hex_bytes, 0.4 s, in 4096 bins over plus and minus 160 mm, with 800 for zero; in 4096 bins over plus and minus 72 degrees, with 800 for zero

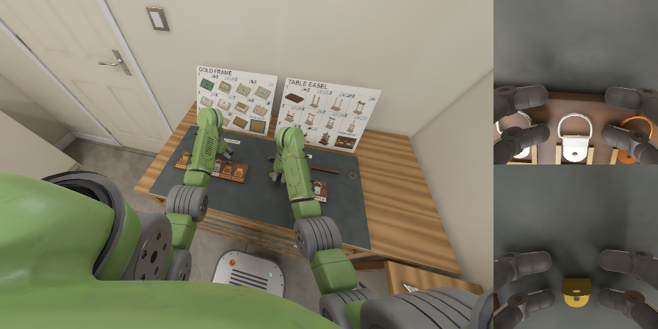R 148 668 385, 0 100 0, -25 0 -97, 36, tips 18 -26 131, 18 26 131, -18 26 131, -18 -26 131. L -134 657 472, -1 100 0, 98 1 -20, 44, tips 18 30 131, 18 -30 130, -18 -30 130, -18 30 130. Base. Camera 1504, 0 83 56, 100 0 0

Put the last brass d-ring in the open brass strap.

9F179265B80280188FB51800800800800800800800800800800800800800800800800800800A58800800800800800800800800800800800800800800800
